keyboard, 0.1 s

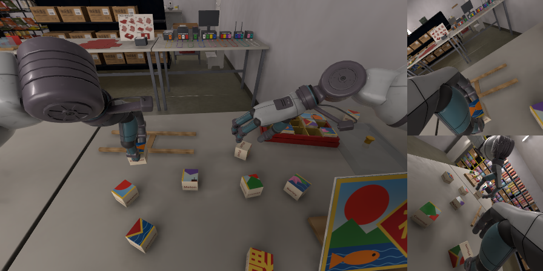R 148 340 408, -28 92 27, -96 -24 -16, 58, tips 21 19 153, 30 97 154, 6 97 155. L -177 310 333, 0 100 0, 13 0 -99, 40, tips 21 -28 153, 30 -87 154, 6 -88 154. Base. Camera 430, 0 63 77, 100 0 0

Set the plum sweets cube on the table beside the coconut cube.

R> d2 s1 i4 q5 L> x14
